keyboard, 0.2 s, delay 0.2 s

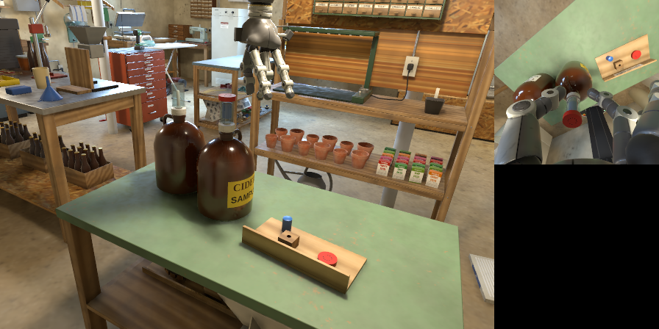R 31 181 902, 0 100 -1, 42 -1 -91, 39, tips 0 -32 176, 30 124 157, 0 30 178, -30 125 157. Base. Camera 538, 2 41 91, 100 -4 0

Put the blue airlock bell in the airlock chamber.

> d20 f37 s26
